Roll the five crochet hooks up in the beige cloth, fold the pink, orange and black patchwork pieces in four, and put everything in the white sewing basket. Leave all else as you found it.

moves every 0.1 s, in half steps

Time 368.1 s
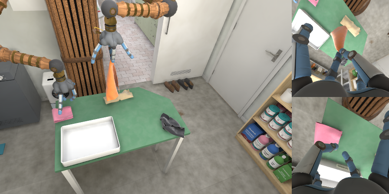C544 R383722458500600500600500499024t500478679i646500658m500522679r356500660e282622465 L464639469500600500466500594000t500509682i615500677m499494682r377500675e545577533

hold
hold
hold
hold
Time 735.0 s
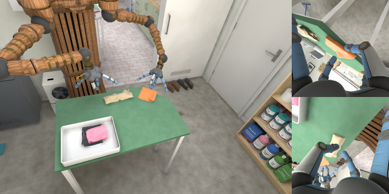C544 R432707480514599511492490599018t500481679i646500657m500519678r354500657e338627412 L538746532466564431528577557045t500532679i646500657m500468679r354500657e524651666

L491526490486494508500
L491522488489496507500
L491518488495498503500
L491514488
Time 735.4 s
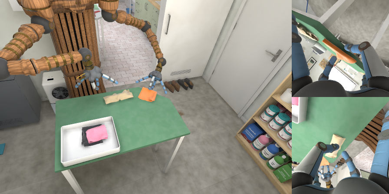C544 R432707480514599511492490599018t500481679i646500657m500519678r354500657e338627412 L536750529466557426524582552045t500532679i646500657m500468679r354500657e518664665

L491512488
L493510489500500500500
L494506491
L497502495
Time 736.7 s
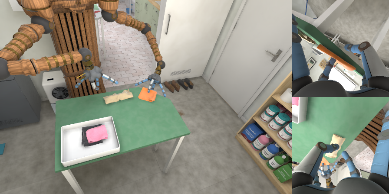C544 R432707480514599511492490599018t500481679i646500657m500519678r354500657e338627412 L535756526465557426524582552045t500532679i646500657m500468679r354500657e518668662

L500500506
L500498508
L502498508
L502498508
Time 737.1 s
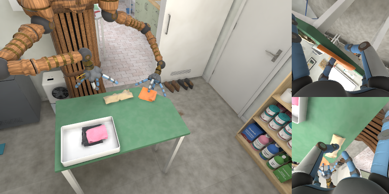C544 R432707480514599511492490599018t500481679i646500657m500519678r354500657e338627412 L535756528465557426524582552046t500532679i646500657m500467679r354500657e518668663

L502498508
L500498506
L500496506
L499494504
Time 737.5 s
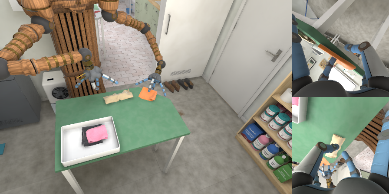C544 R432707480514599511492490599018t500481679i646500657m500519678r354500657e338627412 L536756529465557426524582552046t500532679i646500657m500467679r354500657e517668664

L499492504
L499490502
L498488501
L498490499
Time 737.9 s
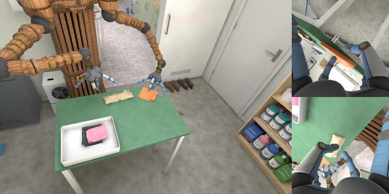C544 R432707480514599511492490599018t500481679i646500657m500519678r354500657e338627412 L537754530465557426524582552046t500532679i646500657m500467679r354500657e517667664

hold
hold
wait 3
L496498499
L493498498
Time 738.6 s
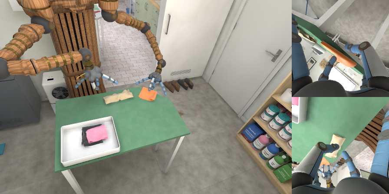C544 R432707480514599511492490599018t500481679i646500657m500519678r354500657e338627412 L536754529465557426524582552046t500532679i646500657m500467679r354500657e517667664

hold
hold
hold
L498496501496500501500
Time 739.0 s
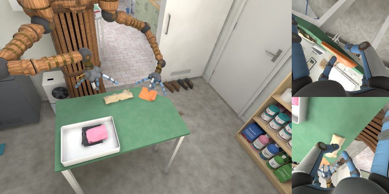C544 R432707480514599511492490599018t500481679i646500657m500519678r354500657e338627412 L536754529465557426524582552046t500532679i646500657m500467679r354500657e517667664

L498496501490500503500
L498498501485500506500e473540499
L501496502480500510500
L501496502476500511500
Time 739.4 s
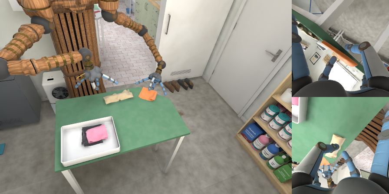C544 R432707480514599511492490599018t500481679i646500657m500519678r354500657e338627412 L536753529463548420520588543045t500532679i646500657m500467679r354500657e511675665

L500496500474500511500
L498496501475500513500
L498496501475500513500
L498498501472500512500e469552471
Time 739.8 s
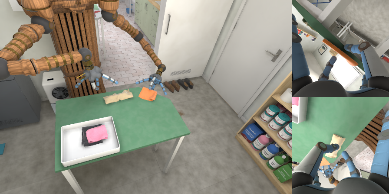C544 R432707480514599511492490599018t500481679i646500657m500519678r354500657e338627412 L536752529459525412510597523045t500532679i646500657m500467679r354500657e501688661

L498498501474498511500
L498498501476500511500
L498496501478500510500
L498492501486500508500
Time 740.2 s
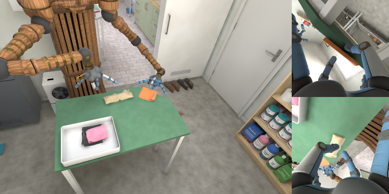C544 R432707480514599511492490599018t500481679i646500657m500519678r354500657e338627412 L537751529458506409502600506046t500533679i646500657m500467679r354500657e496698654

L498490501491500505500
L496486499
L495486497t500497498
L495488497
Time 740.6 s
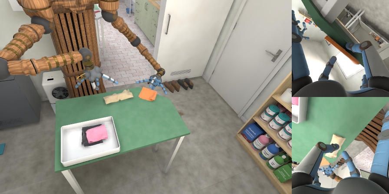C544 R432707480513599511492490599018t500481679i646500657m500519678r354500657e338627412 L537749530458504409501600504052t500539681i646500657m500467679r354500657e495699654

L495488497t500493497
Lt500490496
Lt500488496
Lt500486495
Lt500485495
Lt500484494
L496494499t500483494
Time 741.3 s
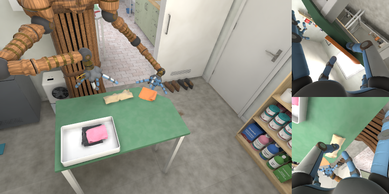C544 R432707480513599511492490599018t500481679i646500657m500519678r354500657e338627412 L537749530458504409502600504053t500540681i646500657m500467679r354500657e495699654

L498496501t500482493
L499496504t500481493
Lt500481492
L499490504t500480492
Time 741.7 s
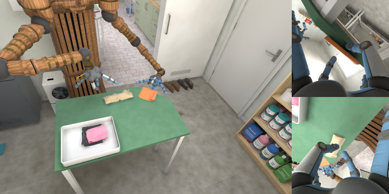C544 R432707480513599511492490599018t500481679i646500657m500519678r354500657e338627412 L537750530458504409502600504051t500537680i646500657m500467679r354500657e495699653

L499488504e509492502
Lt500479491e508492500
Lt500478490
Lt500477490
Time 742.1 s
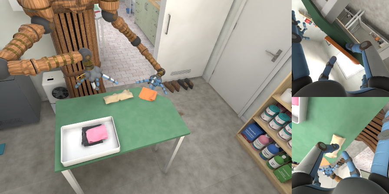C544 R432707480513599511492490599018t500481679i646500657m500519678r354500657e338627412 L537750530458504409501600504051t500538681i646500657m500467679r354500657e495698654

Lt500476489
Lt500475488
L500490506t500475488
L500490508t500474487
L503490510t500473487
L503488510t500473486
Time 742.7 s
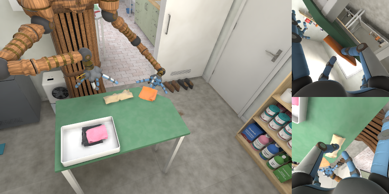C544 R432707480514599511492490599018t500481679i646500657m500519678r354500657e338627412 L537748531458504409501600503027t500514670i646500657m500467679r354500657e495698654

Lt500506503
Lt500518510
Lt500519510
Lt500511505
